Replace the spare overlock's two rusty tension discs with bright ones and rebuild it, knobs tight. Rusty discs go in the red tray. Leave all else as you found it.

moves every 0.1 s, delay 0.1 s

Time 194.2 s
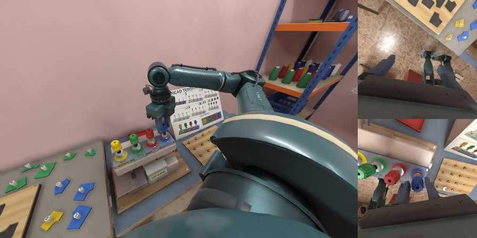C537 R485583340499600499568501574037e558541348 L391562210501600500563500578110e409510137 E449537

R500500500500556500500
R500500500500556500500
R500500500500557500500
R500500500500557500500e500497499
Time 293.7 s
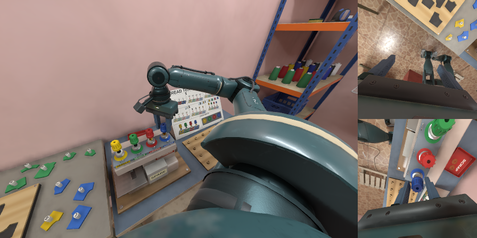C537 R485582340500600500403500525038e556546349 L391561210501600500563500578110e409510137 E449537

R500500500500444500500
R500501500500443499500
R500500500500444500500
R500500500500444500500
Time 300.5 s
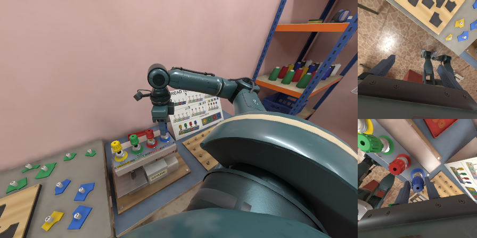C537 R485583340501600500482500598038e556546349 L391562210501600500563500578110e409511137 E449537

R500500500499443500500
R500500501500443500500
R500500500500444500500
R500500500500444500500
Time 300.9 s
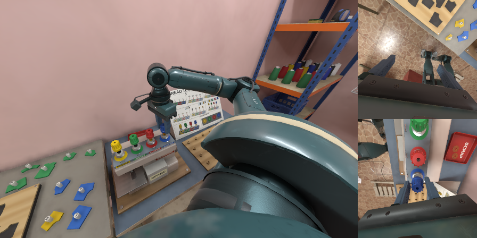C537 R485583340500600501416500554038e556547349 L391562210501600500563500578110e409511137 E449537

R500500500500443500500e500498500
R500500500500443500500
R500500500500443500500
R500500500499443499500
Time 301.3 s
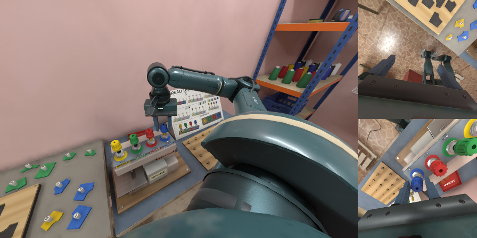C537 R485583340500600501403500475038e556546349 L391561210501600500563500578110e409510137 E449537

R500500500500444499500
R500500500500444500500
R500500500500444500500
R500500500499447500500e502498500
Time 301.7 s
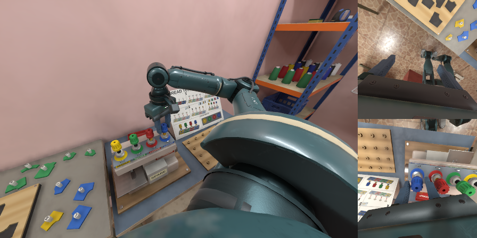C537 R485583340500600501452501412038e556547349 L391561210501600500563500578110e409511137 E449537

R500500500499466500500
hold
R500500500500498500500
hold
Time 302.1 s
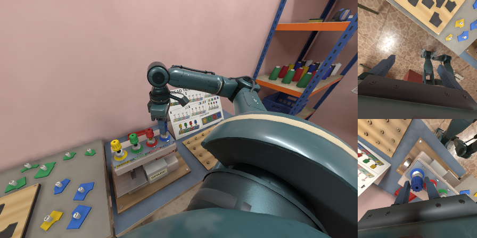C537 R485582340500600501491501400038e556546349 L391561210501600500563500578110e409510137 E449537

R500500500500500500462
hold
hold
hold
R500500499500504500500
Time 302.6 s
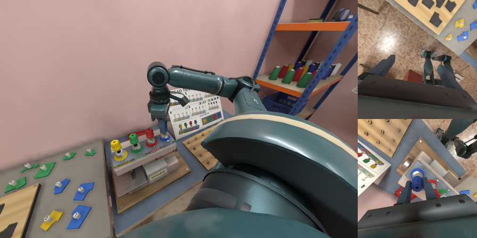C537 R485582340500600501491501400029e556546349 L391561210501600500563500578110e409510137 E449537

R500500499500522500500
R500500499500542500500
R500500499501552500500
R500500499501554500500
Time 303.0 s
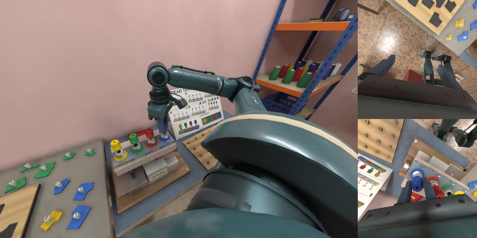C537 R485582340500600501453501412029e556546349 L391561210501600500563500578110e409510137 E449537

R500500499501555500500
R500500499500555500500
R500500499500555500500e500497500
R500500499500554500500
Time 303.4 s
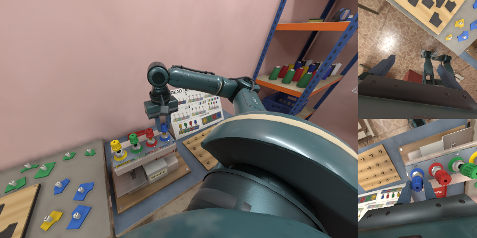C537 R485583340500600501404500471029e556546349 L391561210501600500563500578110e409510137 E449537

R500500499500555500500
R500500499500555500500
R499500499500555500500
R499500499501554500500
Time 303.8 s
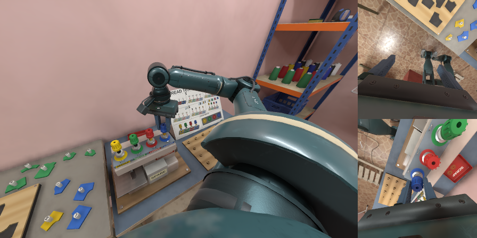C537 R485583340500600500412500548029e556546349 L391561210501600500563500578110e409510137 E449537

R499500499501554500500
R499500499500554500500e501497500
R499500499500555501500
R499500499500555501500
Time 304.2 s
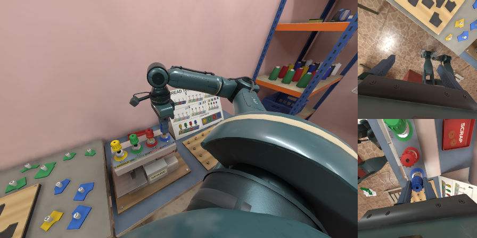C537 R485584340501600500472500596029e556546349 L391562210500600500563500578110e408511137 E449537

R499500499500554501500
R499500499501554501500
R499500500501554500500
R499500500501554500500
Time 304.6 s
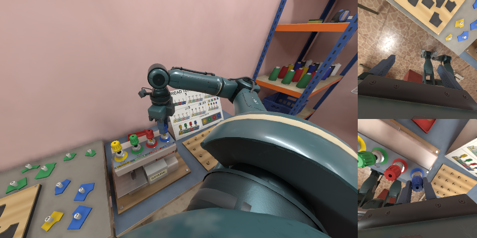C537 R485584340500600500549500587029e556547349 L391562210501600500563500578110e408511137 E449537

R499500500501554500500
R499500500501554501500e501497500
R499500500501555500500
R499500500500555500500
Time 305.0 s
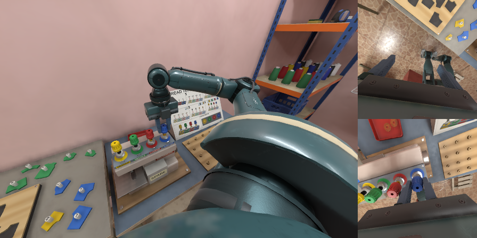C537 R485583340500600500596500528029e556546349 L391562210501600500563500578110e409511137 E449537

R499500500500554501500
R499500500501551501500
R500500500501534500500
hold
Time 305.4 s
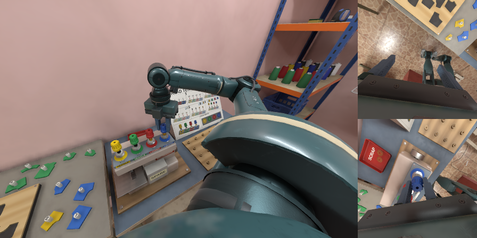C537 R485583340500600501593500463029e556546349 L391561210500600500563500578110e409511137 E449537

hold
hold
hold
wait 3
R501500501500502500512
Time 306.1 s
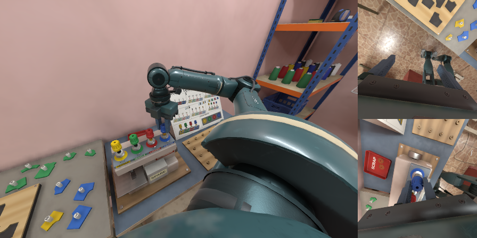C537 R485583340500600501588500453029e556546349 L391562210501600500563500578110e409511137 E449537

hold
hold
hold
R499498500
R500493500
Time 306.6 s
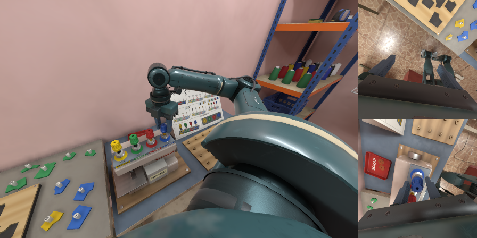C537 R485583340500600501587500451041e557546349 L391562210501600500563500578110e409511137 E449537

R500483500
R500472499499499501500
R502466496499496501539e496489501 Le500500500
R506464491499491500500
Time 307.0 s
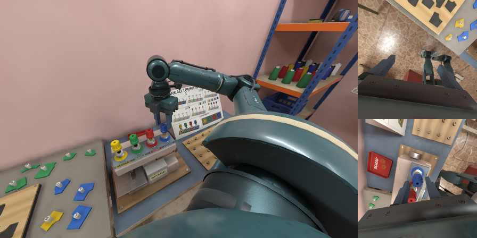C537 R485575340499600500588501452041e555543349 L391562210501600500563500578110e409511137 E449537

R508468486500487500500
R510476483500484500500
R511484482500482500500
R511488482500482500500
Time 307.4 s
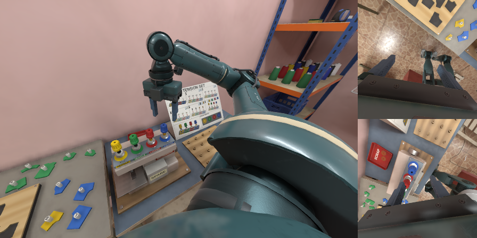C537 R489563334499600500596501471074e555540349 L391562210501600500563500578110e409511137 E449537

R510490484500484500500
R508493487499488499500
R505496492499492499500
Re501496499
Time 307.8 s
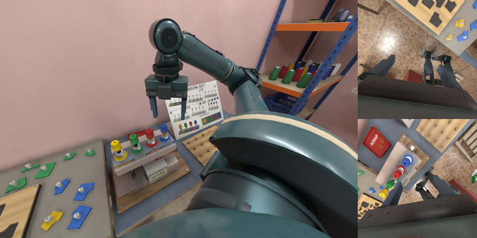C537 R492559328500600500600500491080e555539349 L391562210501600500563500578110e409511137 E449537

R500500499
hold
hold
hold
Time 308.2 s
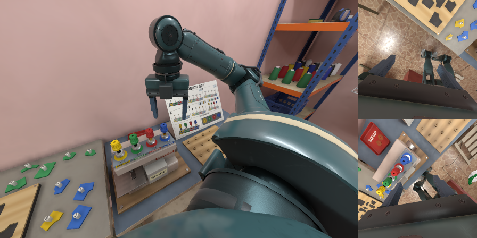C537 R493558327500600500600500493080e555538349 L391561210501600500563500578110e409510137 E449537

hold
R499500500
hold
hold
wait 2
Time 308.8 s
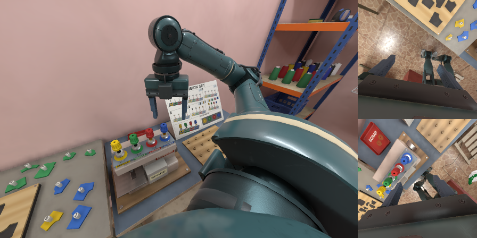C537 R492558327500600500600500493080e555538349 L391561210501600500563500578110e409510137 E449537

hold
hold
hold
hold
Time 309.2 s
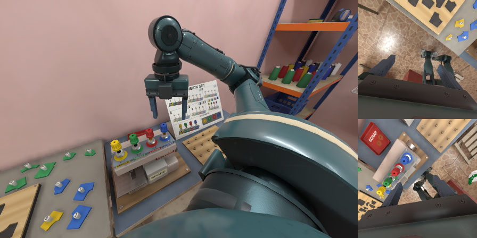C537 R492558327500600500600500493080e555538349 L391561210501600500563500578110e409510137 E449537

hold
